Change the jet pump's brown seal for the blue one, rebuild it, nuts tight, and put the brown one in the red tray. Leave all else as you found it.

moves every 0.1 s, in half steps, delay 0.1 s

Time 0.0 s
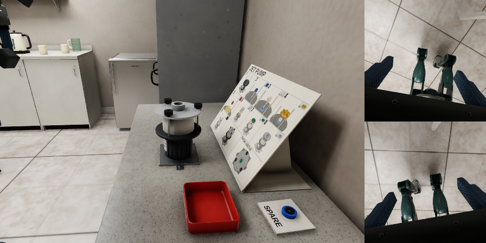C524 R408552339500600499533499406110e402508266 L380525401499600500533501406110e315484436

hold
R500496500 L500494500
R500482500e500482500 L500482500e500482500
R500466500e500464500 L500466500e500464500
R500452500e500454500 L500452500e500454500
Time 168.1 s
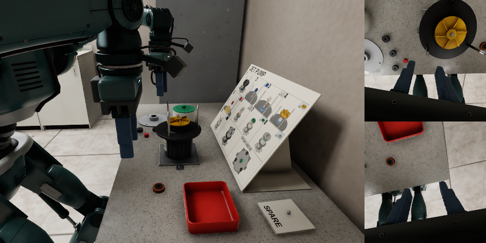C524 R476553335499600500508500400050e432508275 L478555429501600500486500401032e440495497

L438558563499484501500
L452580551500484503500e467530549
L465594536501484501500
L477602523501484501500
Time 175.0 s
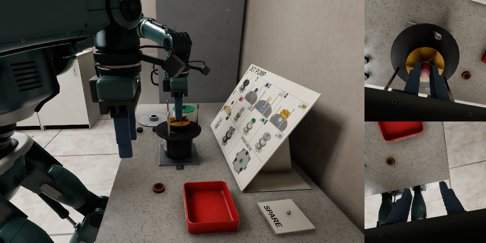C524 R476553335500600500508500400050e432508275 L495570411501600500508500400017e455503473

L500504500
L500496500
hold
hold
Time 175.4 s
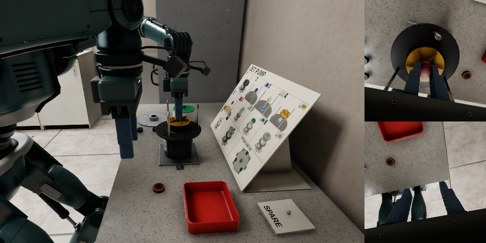C524 R476554334499600500508500400050e432508275 L495570411500600500508500400017e455502473

hold
hold
L500494500500500500515
hold
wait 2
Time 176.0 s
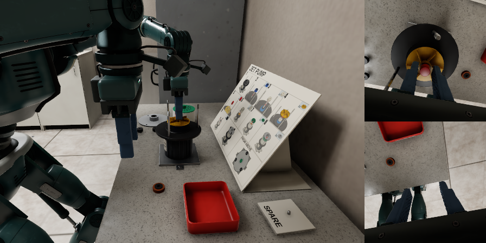C524 R476553335499600500508500400050e432508275 L495569411500600500508500400029e454502473

L500498500
L500474500
L500448503
L502434528
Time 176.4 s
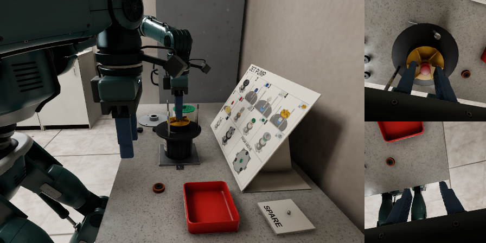C524 R476553335499600500508500400050e432508275 L495567411500600500508500400032e454501473

L503436556500500500540
L506460586500500500540e471482560
L507486603500500500540e467494570
L506500613501500501540e466506574
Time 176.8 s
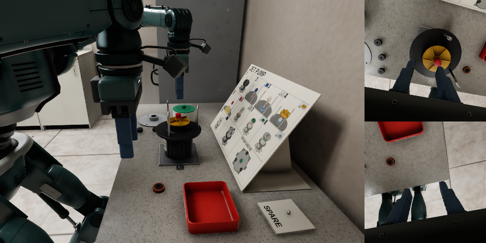C524 R476553334499600500508500400050e431508275 L496555425500600500508500400048e448496485

L506502613501500501540e466510568
L508506611500500500540e464512564
L508510611500500500540e464516559
L508516611e463518553
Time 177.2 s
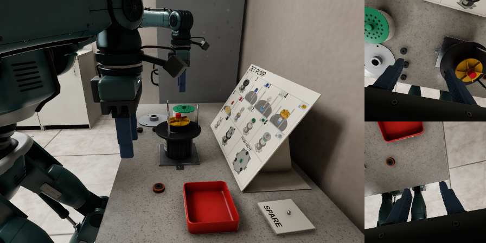C524 R476553335499600500508500400050e432508275 L498555446500600500508500400079e442498497

L507522609e466520547
L507530606e470524543
L506544602e472526537
L505564588
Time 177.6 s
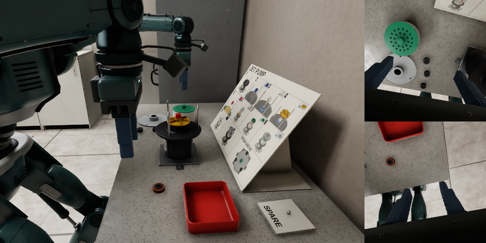C524 R476553335499600500508500400050e432508275 L500560469500600500508500400110e434502507

L505578569
L504584541
L501578517
L500548503
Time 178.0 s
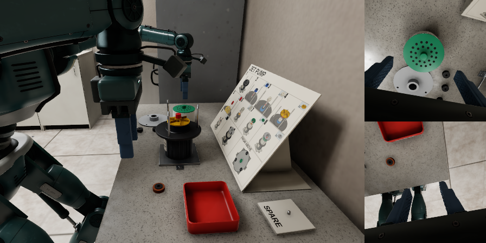C524 R476553335499600500508500400050e431508275 L500577484500600500508500400110e432512512

L500516500
hold
hold
L501530501
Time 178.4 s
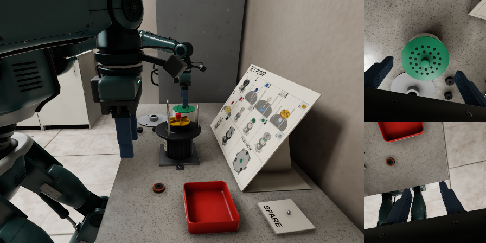C524 R476553335499600500508500400050e432508275 L500581484500600500508500400110e432513512

L503560500e511518494
L500570500
L500558500
L500540500
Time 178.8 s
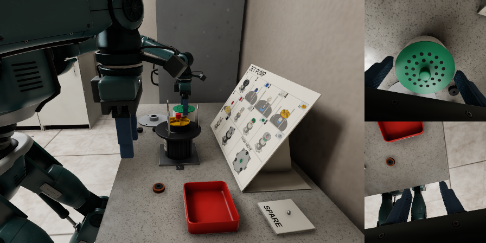C524 R476553335499600500508500400050e432508275 L501593484500600500508500400110e433516511

L500522500
L500508500
hold
L500500500500500500485
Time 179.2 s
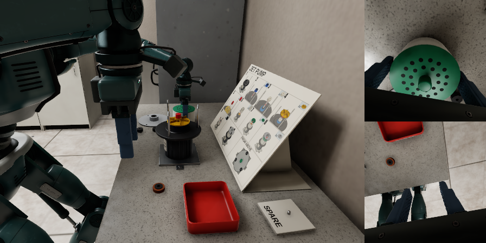C524 R476553335499600500508500400050e432508275 L501597484500600500508500400110e434519511

hold
hold
hold
hold
L500498500500500500494
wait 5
L500498500
hold
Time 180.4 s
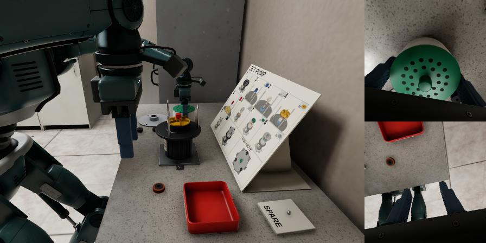C524 R476553335499600500508500400050e432508275 L501597484500600500508500400100e434519511

hold
L500460500
L500418497
L499392486e490454502
L497390476e497450495
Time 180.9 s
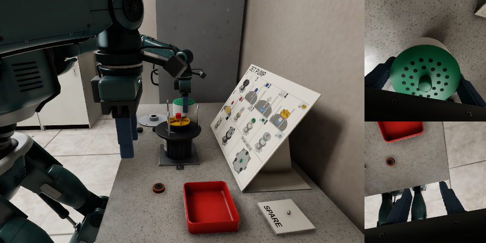C524 R476553335499600500508500400050e432508275 L501586484500600500508500400100e433516512

L498392463e502454489
L497398452e508458483
L496408435e514460475
L494420420e519458466
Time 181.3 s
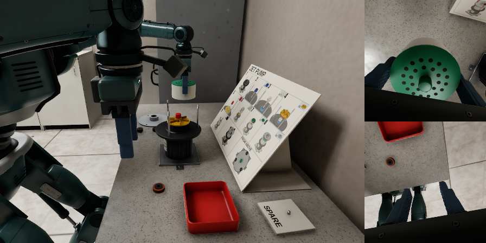C524 R476553335499600500508500400050e432508275 L500561474500600500508500400100e433504509

L493436405
L493450397
L494464393
L494474390e535478443
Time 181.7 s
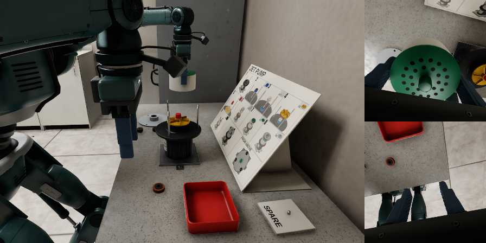C524 R476553335499600500508500400050e432508275 L499551455500600500508500400100e438498502

L491484387e535478437
L492490386e534482432
L492496386e533486427
L492500389e531492426
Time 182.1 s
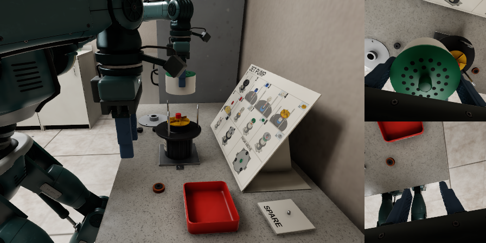C524 R476553335499600500508500400050e432508275 L497548431500600501508501400100e445494488

L493506400e527498431
L494512420e519500442
L498508455e511502467
L499502486
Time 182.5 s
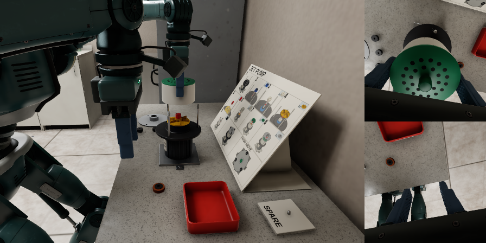C524 R476554334499600500508500400050e432508275 L495550411500600500508500400100e451493473

hold
hold
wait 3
L499500501
hold
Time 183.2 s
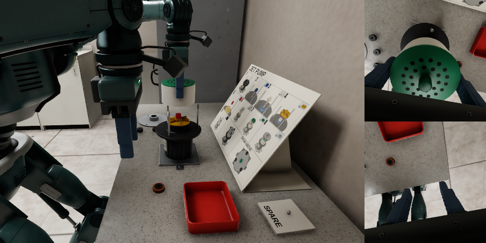C524 R476553335499600500508500400050e432508275 L495550411500600500508500400100e452493472

hold
hold
L500546500
L501590501
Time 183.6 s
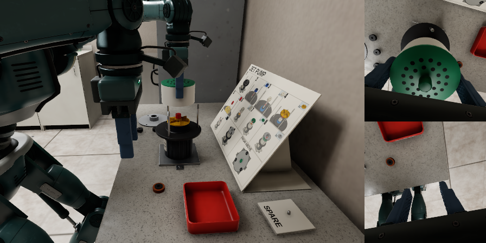C524 R476553334499600500508500400050e432508275 L495550411500600500508500400100e452493472

L501602501e514540502
L500582500
L499554499
L500530500
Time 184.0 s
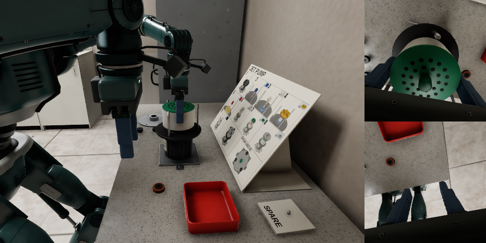C524 R476553334499600500508500400050e432508275 L495570411500600500508500400100e454501473

L500510500
hold
hold
L500502500500500500510
hold
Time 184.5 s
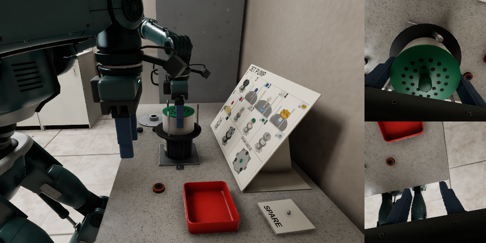C524 R476553335499600500508500400050e432508275 L495572411500600500508500400100e455503473

hold
hold
L500476500
L500434500
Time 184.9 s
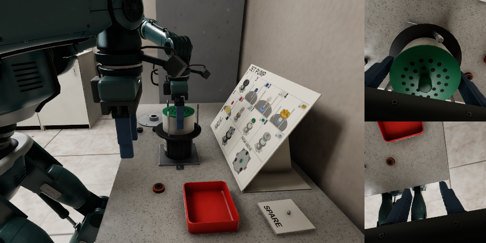C524 R476553335499600500508500400050e432508275 L495572411500600500508500400110e455503473

L492412515
L481422542e472458540
L471450571500500500460e463468566
L465478593500500500460e457486585
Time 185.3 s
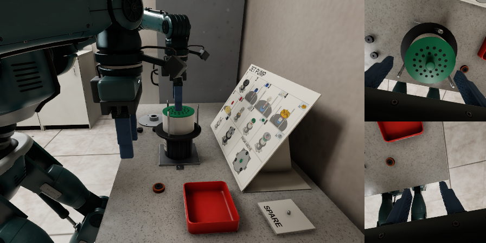C524 R476553334499600500508500400050e432508275 L493556417501600500508500400110e449495481

L460496601500500503460e451502593
L459502603500500503460e446506591
L459506603500500500465e440510585
L459508603
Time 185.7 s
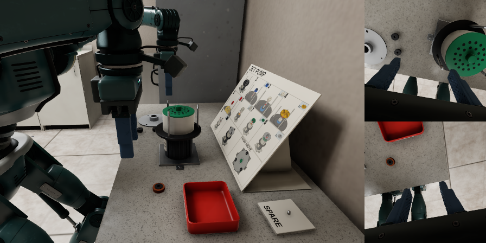C524 R476553335499600500508500400050e431508275 L486555436500600500508500400082e441495496

L460514601
L460520601
L460528599
L463538596e431534553
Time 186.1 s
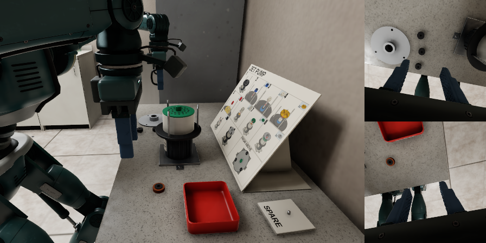C524 R476553335499600500508500400050e431508275 L476558460501600500508500400056e422503517

L464552588e433536545
L468564581501500501500e436540539
L473580567e451542528
L480594549
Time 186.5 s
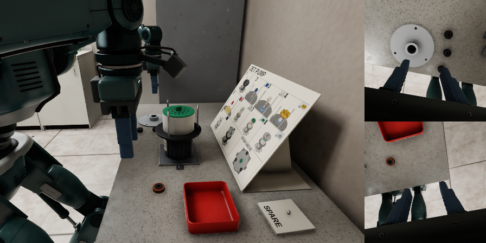C524 R476554334499600500508500400050e432508275 L469568477500600500508500400056e411509524

L489596530
L495590514
L500564506
L500530503
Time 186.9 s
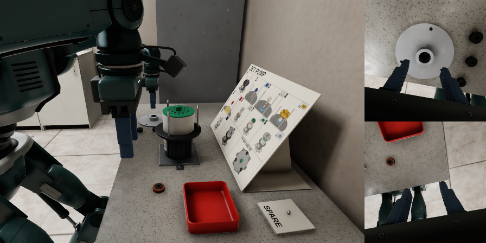C524 R476553335499600500508500400050e432508275 L466590484500600500508500400056e407517527

L500506500
hold
hold
hold
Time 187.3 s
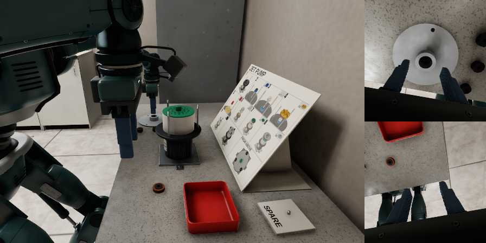C524 R476553335499600500508500400050e431508275 L466592484500600500508500400056e407517527

L501532499
L501560499e519508493
L500554500
L501526501
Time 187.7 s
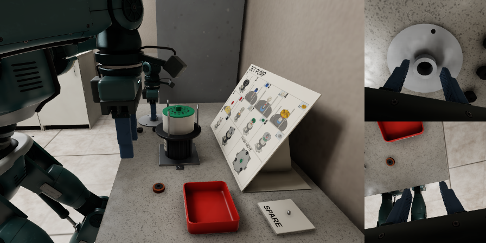C524 R476554335499600500508500400050e431508275 L467600484500600500508500400056e409518526

hold
hold
L500500500500500500480
hold
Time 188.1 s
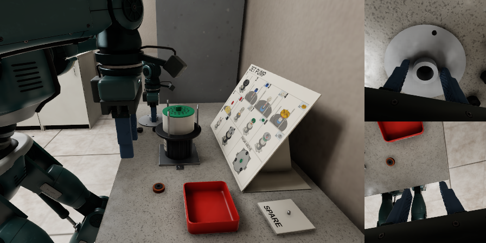C524 R476553335499600500508500400050e432508275 L467602484500600500508500400053e410519526

hold
hold
hold
hold
L500500500500500500493
hold
L500500500500500500504
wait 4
L500464500
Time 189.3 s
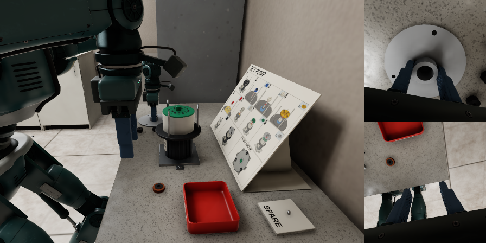C524 R476553335499600500508500400050e432508275 L467602484500600500508500400041e410519526

L500428497
L504404490
L506398481
L513398471e514466491
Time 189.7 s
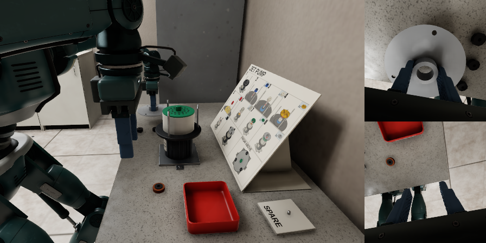C524 R476553335499600500508500400050e432508275 L467587483500600500508500400041e408516526

L518402459e529460483
L522412445e541456475
L526422435e551454467
L531434423e559454459
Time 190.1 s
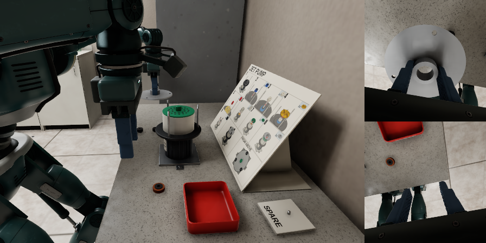C524 R476553335499600500508500400050e432508275 L472565471500600500508500400041e416506521

L534446415e564456450
L536458409
L537468407
L539478403
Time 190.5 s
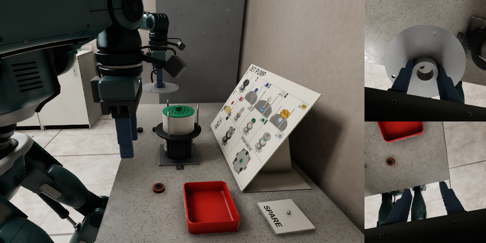C524 R476553335499600500508500400050e432508275 L479555452500600501508501400041e430498509

L540484401
L540492401e558482420
L539496403e553484416
L540498401e550494414
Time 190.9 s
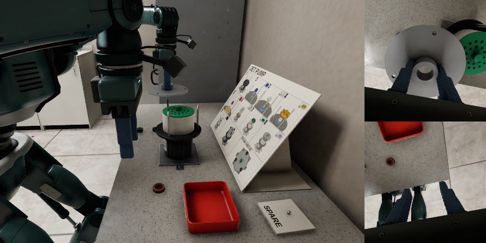C524 R476554335499600500508500400050e432508275 L486553434499600501508501400041e441495496

L539500403e545498411
L534504415
L529504429
L518504459
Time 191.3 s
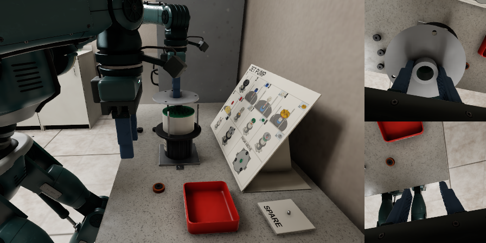C524 R476553334499600500508500400050e432508275 L495554413499600500508501400041e452495474

hold
hold
hold
L499510501
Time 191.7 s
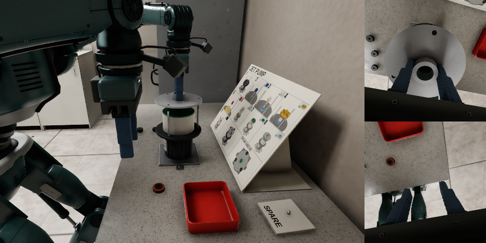C524 R476553335499600500508500400050e432508275 L496554411500600500508500400041e452495472

L499520501
L499524501
L500522500
L500518500
